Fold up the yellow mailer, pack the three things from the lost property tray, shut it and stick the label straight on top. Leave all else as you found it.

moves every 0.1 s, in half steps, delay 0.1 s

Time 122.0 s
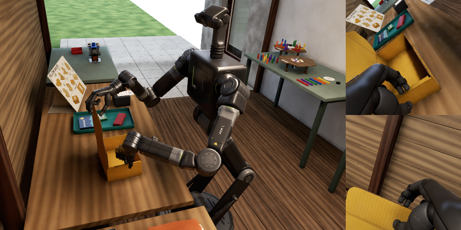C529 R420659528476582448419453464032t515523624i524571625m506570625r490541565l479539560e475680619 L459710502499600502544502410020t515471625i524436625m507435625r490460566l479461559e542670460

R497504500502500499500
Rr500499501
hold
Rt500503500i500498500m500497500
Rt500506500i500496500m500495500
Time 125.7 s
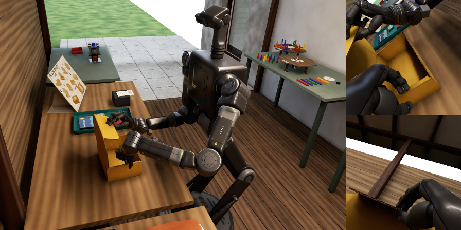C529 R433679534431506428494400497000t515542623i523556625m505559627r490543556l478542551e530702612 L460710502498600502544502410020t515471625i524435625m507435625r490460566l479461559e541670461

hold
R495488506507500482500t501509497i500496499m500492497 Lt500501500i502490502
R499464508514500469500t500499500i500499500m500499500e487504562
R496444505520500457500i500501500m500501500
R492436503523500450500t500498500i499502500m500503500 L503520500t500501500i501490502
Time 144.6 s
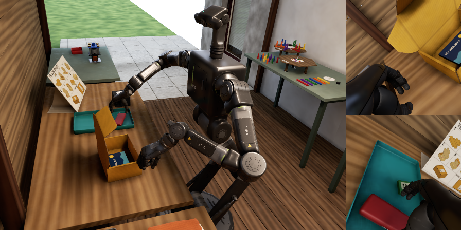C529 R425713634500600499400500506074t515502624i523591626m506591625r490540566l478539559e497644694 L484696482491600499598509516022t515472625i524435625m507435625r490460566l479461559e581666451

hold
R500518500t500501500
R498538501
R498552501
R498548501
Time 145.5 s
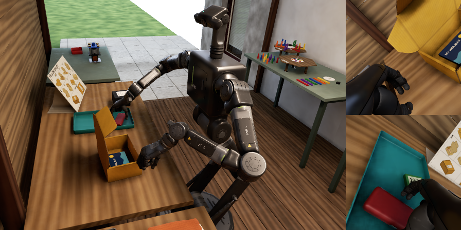C529 R425726635500600499400500506073t515503624i523591626m506591625r490540566l478539559e498652691 L483696482491600499598509516022t515472625i524435625m507435625r490460566l479461559e581666451

R500516497
hold
R500498500
hold
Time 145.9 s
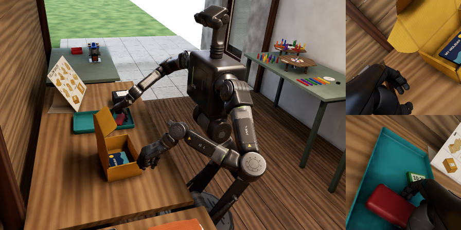C529 R425729635500600500400500506073t515503624i523591626m506591625r490540566l478539559e499655690 L484696482491600499598509516022t515472625i524435625m507435625r490460566l479461559e581666451

hold
hold
hold
R499498498
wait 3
Rt500507500i500496500m500494500
Rt500512500i500490500m500489500
Rt500513500i500489500m500488500
Rt500512500i500490500m500488500
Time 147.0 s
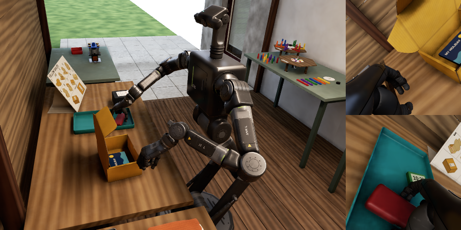C529 R425729635500600500400500506063t515508624i523587626m506586625r490540566l478539559e499655690 L484696482491600499598509516022t515472625i524435625m507435625r490460566l479461559e581666451

Rt500498500i500489500m500489500
Rt500503500i500499500m500498499
R500498500t500512498i500498499m500497498r500500498l501500498
Rt501524497i500498499m500497498r500500497
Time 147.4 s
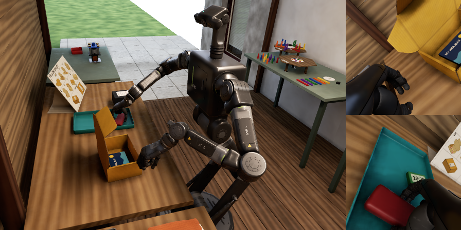C529 R425729635500600500400500506052t515510624i524577626m506577626r490540566l478539559e499655690 L484696482491600499598509516022t515472625i524435625m507435625r490460566l479461559e581666451

Rt501523497i499494499m500493498l501501497
Ri499489499m500488498r500500497
Rr500500497l501500498
Rl500500498
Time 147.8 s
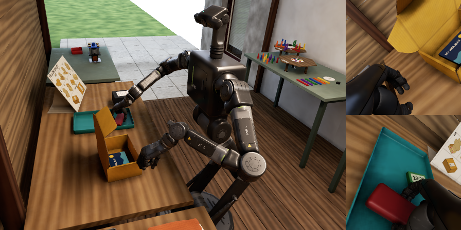C529 R425729635500600500400500506050t515516624i524581625m506581625r490540563l479540557e499655690 L483696482491600499598509516022t515472625i524435625m507435625r490460566l479461559e581666451

Rr500500497l500500498
R499490498
R500452493t502521496r500501497l500501498
R502412483500496500500
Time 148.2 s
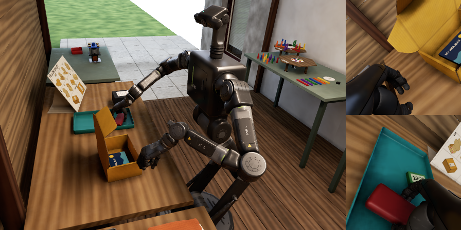C529 R425729635500600500400500506050t515515625i524580625m506580625r490540560l479540554e499654690 L484696482491600499598509516022t515472625i524435625m507435625r490460566l479461559e581666451

R507402452500492500500
R513422418502488499500r499501498l500501498e473510481
R515442391500486500500
R515452384500484500500
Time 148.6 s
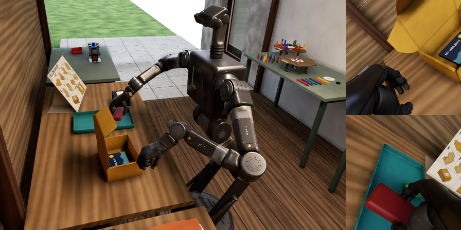C529 R426713627500600500400500502050t516515625i524580625m506580626r490541557l478541553e495650690 L484696482491600499598509516022t515472625i524435625m507435625r490460566l479461559e581666451

R516458382500484500500t501521496r500502499
R516458382500484500500
R518460384500484500500
R518460384500484500500
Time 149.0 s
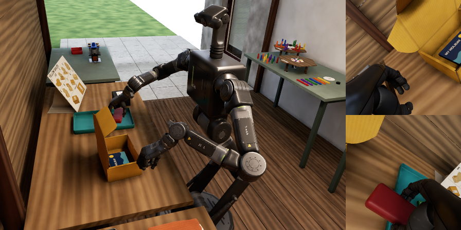C529 R429704603500600500400500491050t516515625i524580625m506580626r490543556l478542551e487663677 L483696482491600499598509516022t515472625i524435625m507435625r490460566l479461559e581666451

R518468381500484500500
R516480382500484500500
R518496378499484498500e462528396
R518506378499484498500e470522397
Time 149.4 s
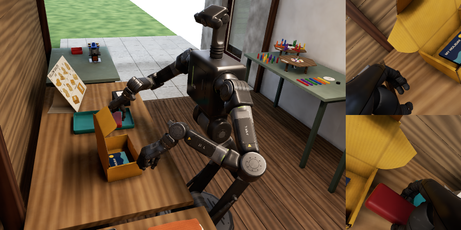C529 R432698580500600500402500480050t516515625i524580625m506580626r490543556l478542551e478672658 L483696482491600499598509516022t515472625i524435625m507435625r490460566l479461559e581666451

R518512381500486500500e478520398
R518514381498486501500e484516399
R518516381498484501500
R519516383498484501500
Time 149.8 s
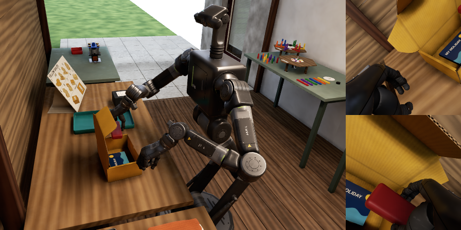C529 R435700556500600500405500470050t516515625i524580625m506580626r490543556l478542551e472676638 L483696482491600499598509516022t515472625i524435625m507435625r490460566l479461559e581666451

R517528390498486501500
R516550405500490500500
R510580440498494501500
R505600476
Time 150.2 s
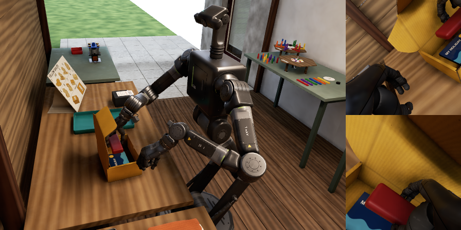C529 R438707533500600501408500461050t516515625i524580625m506580626r490543556l478542551e472677619 L483696482491600499598509516022t515472625i524435625m507435625r490460566l479461559e581666451

R500586500e520520507
R499550506
R499528506
R502522503
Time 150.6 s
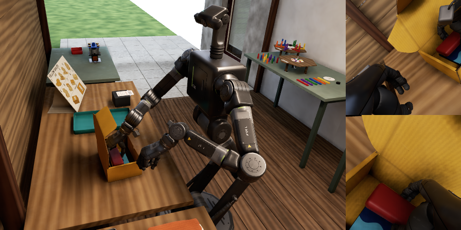C529 R438722530500600500408499460050t516515625i524580625m506580626r490543556l478542551e476681618 L483696482491600499598509516022t515472625i524435625m507435625r490460566l479461559e581666451

R501514502
hold
hold
hold
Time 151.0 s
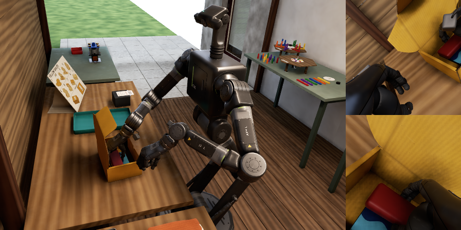C529 R438726530500600500408500460050t516515625i524580625m506580626r490543556l478542551e477682618 L484696482491600499598509516022t515472625i524435625m507435625r490460566l479461559e581666451

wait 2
R501498504
hold
R501498504
hold
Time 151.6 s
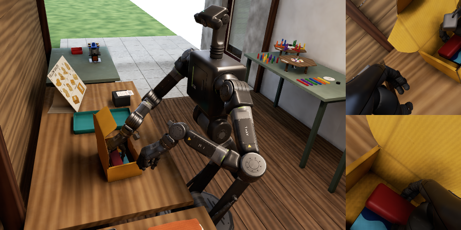C529 R438726530500600500408499460050t516515625i524580625m506580626r490543556l478542551e477682618 L483696482491600499598509516022t515472625i524435625m507435625r490460566l479461559e581666451

hold
Rt500511499i500495500m500494499
Rt501500500i500499500m500499500
Rt500499500i500501500m500501500
Rt500499500i500502500m500502500
Rt500499500i500503500m500503500
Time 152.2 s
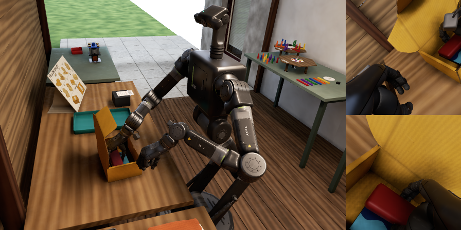C529 R438726530500600500408499460052t516513625i524580626m507580626r490543556l478542551e477682618 L483696482491600499598509516022t515472625i524435625m507435625r490460566l479461559e581666451

Rt500498500i500503500m500503500
Rt499495500i500504500m500504500r500498504l501498502
Rr500499503l501498503
Rr500498507l501498506
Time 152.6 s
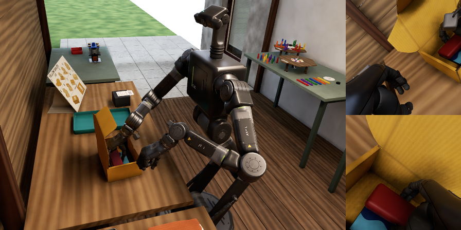C529 R438725530500600500408499460058t516511625i524584626m507584626r490543556l478541551e477682618 L483696482491600499598509516022t515472625i524435625m507435625r490460566l479461559e581666451

Rt500499500r500500504
Rr500500504l500499503
Rr500500502l500500502
Rm500502499r500500502l500500502
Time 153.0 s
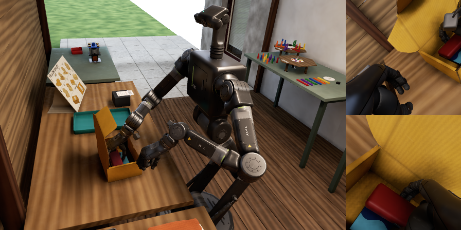C529 R438726530500600500408499460062t515508625i524586626m507585626r490541563l479539557e477682618 L483696482491600499598509516022t515472625i524435625m507435625r490460566l479461559e581666451

Rr500500502
hold
Rm499501500r500499501l500500501
R500490503t500496500i500504500m499505500r500499501
R500448503m499506500
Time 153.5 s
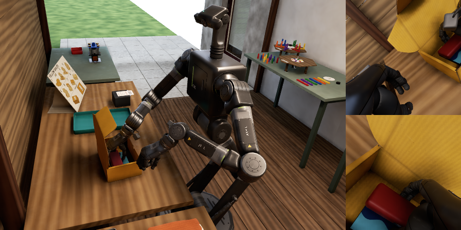C529 R438725530500600500408499460063t515508625i524586626m506586625r490541565l478539559e477682618 L483696482491600499598509516022t515472625i524435625m507435625r490460566l479461559e581666451

R498404507m500507500
R489388526
R478408554502498499500
R465446587m501500500e475474574
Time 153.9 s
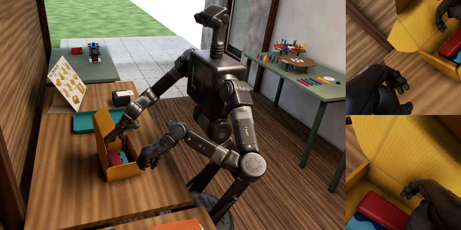C529 R437709533499600499408499460072t515504625i524590626m506593625r490540566l478539560e474679619 L483696482491600499598509516022t515472625i524435625m507435625r490460566l479461559e581666451

R458484607502496499500m500498500e488480600
R453506621m500497500e500484613
R453510621e510482613
R453508621499498498500e514476608
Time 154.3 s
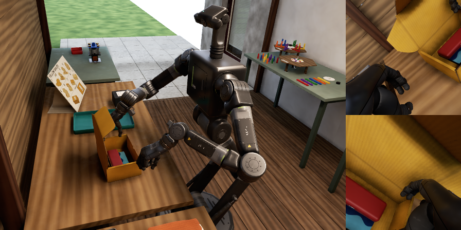C529 R429706554500600500409500458072t515504625i524590626m506591625r490540566l478539560e471675636 L483696482491600499598509516022t515472625i524435625m507435625r490460566l479461559e581666451

R454508618e517470605
R452510619500496500500
R452510619
R450508620500498500500
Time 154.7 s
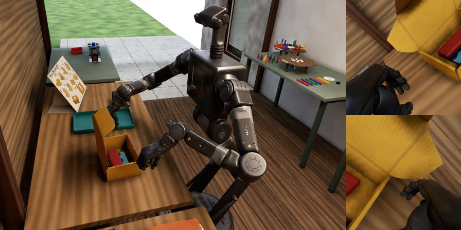C529 R420708577500600500410500456071t515504625i524590626m506590625r490540566l478539560e475669657 L483696482491600499598509516022t515472625i524435625m507435625r490460566l479461559e581666451

R452510619500498500500
R454512618
R454512618500498500500
R452514616500498500500
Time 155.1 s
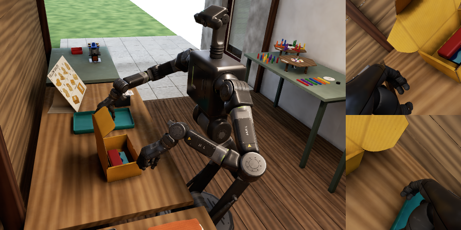C529 R411710601500600500411500455071t515504625i524590626m506590625r490540566l478539560e480661673 L483696482491600499598509516022t515472625i524435625m507435625r490460566l479461559e581666451

R452514616500496500500
R452516616
R451516615500498500500
R454518615500498500500
